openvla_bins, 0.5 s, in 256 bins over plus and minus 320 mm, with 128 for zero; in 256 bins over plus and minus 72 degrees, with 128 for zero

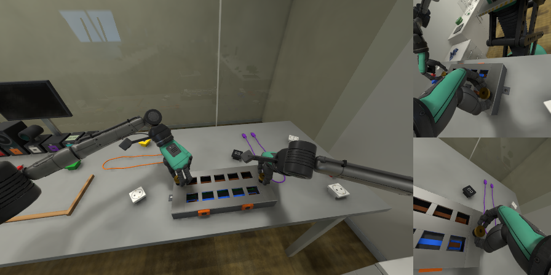R 202 137 487, 2 80 60, 18 -60 78, 31, tips 14 24 124, 24 71 126, 6 69 125, -10 43 56, -22 42 51. L -99 144 488, 2 79 61, -76 -39 52, 32, tips 17 -23 125, 24 -71 126, 6 -70 125, -10 -43 56, -22 -42 51. Base. Head 5 29. Camera 1280, -2 -79 -61

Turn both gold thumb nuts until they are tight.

128 128 128 127 56 73 85 128 128 128 128 128 128 128 129 128 128 127 131 128 128 130 128 128 128 126 58 73 87 128 128 128 128 128 128 128 127 128 128 129 132 128 129 130 128 128 128 128 128
